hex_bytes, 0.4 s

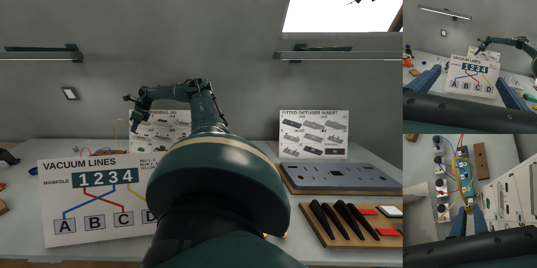R -352 343 612, -51 86 -4, -5 1 100, 15. L -368 174 -135, -10 7 99, 99 3 10, 110. Base. Head -79 32. Camera 574, 0 52 85, 100 0 0

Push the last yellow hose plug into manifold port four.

800800800800800800FF5800800800800800800000800800800800800
